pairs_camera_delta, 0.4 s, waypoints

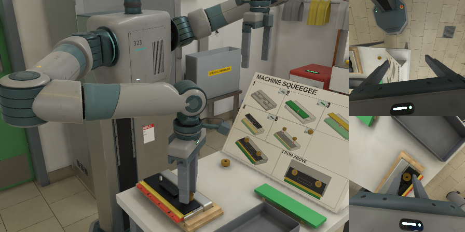R 35 197 846, 2 92 40, -42 37 -83, 38. L 285 -196 1162, 2 92 39, 66 -31 68, 128. Base. Camera 579, -2 -92 -39

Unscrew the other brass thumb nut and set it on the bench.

R: position x=-1 y=+0 z=+0 rotation rx=+1.1 ry=+53.9 rz=+23.0 | L: position x=+0 y=+0 z=+0 | base forward=+0 left=+0 turn_left=+0.0
